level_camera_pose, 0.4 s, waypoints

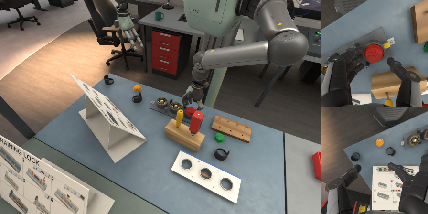R -179 442 898, 0 100 0, 72 0 -69, 65, tips 0 -42 145, 23 102 129, 0 40 147, -23 102 129. L 191 675 637, -1 100 1, 57 1 -82, 60, tips 0 40 145, 23 -34 147, 0 -38 146, -23 -33 147. Base. Camera 759, 2 73 68, 100 -2 0
R455610475500600500572500431065t500500500i500500500m500500500r500500500 L548669409499600501557501418060t500500500i500500500m500500500r500500500 B500500500

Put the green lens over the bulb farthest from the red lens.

R455610475500600499572500431065 L560663396499600500576501435056t500498500i500497500m500502500r500496500
